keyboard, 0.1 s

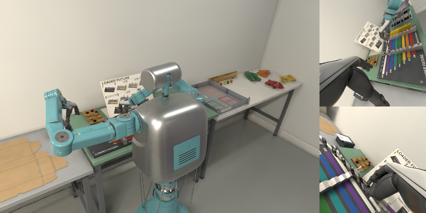R -217 854 1357, -15 98 11, -77 -19 61, 6, tips 16 36 124, 24 57 125, 5 57 124. L -469 742 1094, 0 100 0, -18 0 -98, 96, tips 15 12 123, 21 -106 124, 4 -106 125. Base. Camera 970, 3 50 86, 100 -5 0

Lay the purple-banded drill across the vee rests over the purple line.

R> a11 f8 s4 e4 x6
